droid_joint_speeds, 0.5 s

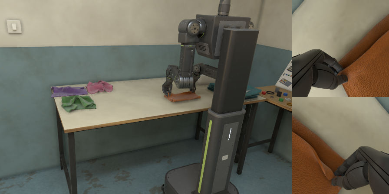R joints -5 2 -17 100 -4 -78 17, 386 -116 38, -34 0 -94, 94 0 -34, 0, tips 12 30 106, 16 43 106, 4 43 105, -10 38 102, -23 39 92. L joints -5 -1 -18 99 -7 -78 19, 382 94 37, -35 0 -94, -94 0 35, 0, tips 16 -40 103, 18 -51 105, 3 -47 104, -10 -46 102, -23 -47 92. Torso joints 871. Base. Camera -1069 1045 658, 83 -43 -36, -44 -90 6

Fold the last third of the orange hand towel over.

[-0.01, 0.00, 0.00, 0.01, 0.00, 0.00, 0.00, 1.00, -0.001, -0.003, 0.002, 0.000, 0.000, 0.000, 0.000, 0.000, 0.000, 0.000, 0.000, 0.000, 0.000, 0.000, 0.000, -0.01, 0.00, 0.00, 0.00, 0.00, 0.00, 0.00, 1.00, 0.000, 0.004, 0.002, 0.001, -0.003, 0.000, 0.000, 0.000, 0.000, 0.000, 0.000, 0.000, 0.000, -0.002, 0.000, 0.000, 0.000, 0.000, 0.000]
